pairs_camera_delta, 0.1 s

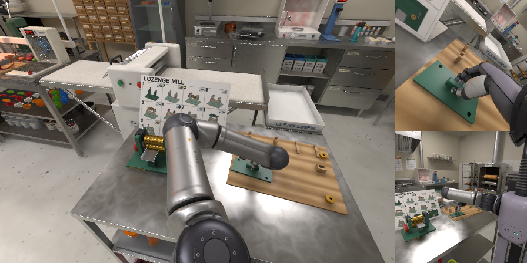R 223 136 718, -19 69 70, 38 -60 70, 11, tips 13 27 105, 20 51 105, 5 51 105, -8 34 55. Base. Head -78 40. Camera 603, 0 -76 -65

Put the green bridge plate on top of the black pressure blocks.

position x=+0 y=-16 z=-14 grip=-11 thumb thumb_x=+5 thumb_y=+37 thumb_z=-20 index index_x=-3 index_y=-16 index_z=-8 middle middle_x=-1 middle_y=-17 middle_z=-9 ring ring_x=+0 ring_y=+0 ring_z=-3 | base forward=+0 left=+0 turn_left=+0.0
